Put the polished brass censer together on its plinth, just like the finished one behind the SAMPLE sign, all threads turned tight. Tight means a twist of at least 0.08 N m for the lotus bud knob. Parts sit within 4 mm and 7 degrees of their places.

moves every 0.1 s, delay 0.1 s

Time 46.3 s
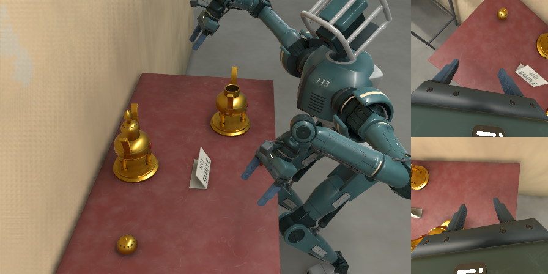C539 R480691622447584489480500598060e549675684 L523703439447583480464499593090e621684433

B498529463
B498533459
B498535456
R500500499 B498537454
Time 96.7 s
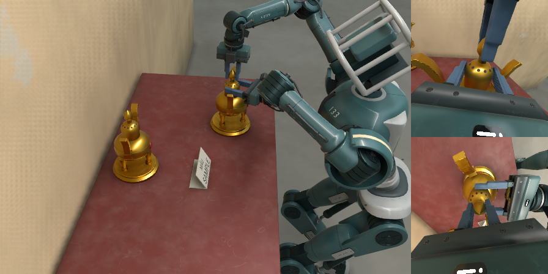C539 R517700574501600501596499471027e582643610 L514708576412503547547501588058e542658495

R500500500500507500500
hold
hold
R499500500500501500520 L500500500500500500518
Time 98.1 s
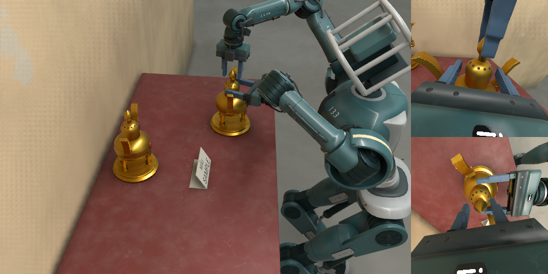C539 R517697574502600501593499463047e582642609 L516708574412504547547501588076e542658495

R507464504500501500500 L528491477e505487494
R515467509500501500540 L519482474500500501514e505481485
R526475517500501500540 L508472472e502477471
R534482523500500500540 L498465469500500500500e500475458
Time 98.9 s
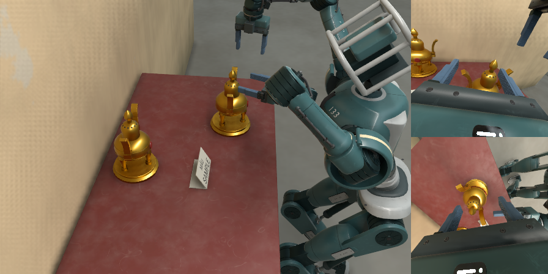C539 R534677585501600501593500462087e600638617 L525688552412504548548501588090e544642473

R508497505 L495473478e507491462
L496483486e505495476
L498492494
hold
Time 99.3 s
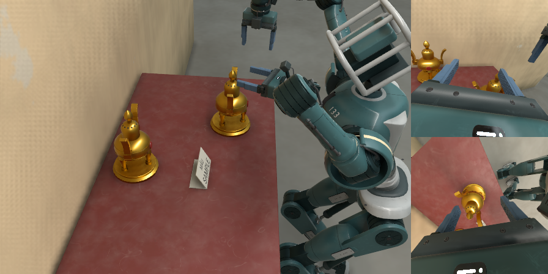C539 R539675588501600501593499462091e603639619 L523677543412504548548501588090e547638456

hold
hold
hold
hold
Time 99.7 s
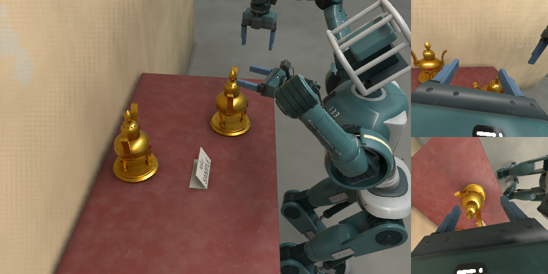C539 R539675588502600501593499462091e603639619 L523676543412504548548501588090e547638455

hold
hold
hold
hold
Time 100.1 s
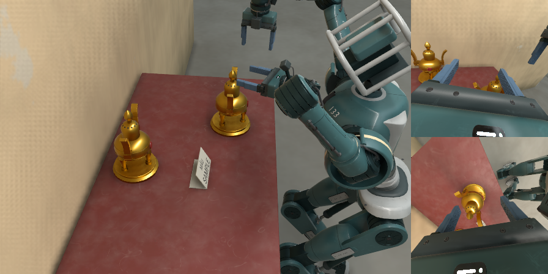C539 R539675588502600501593499462091e603639619 L523676543412504548548501588090e547638455

done
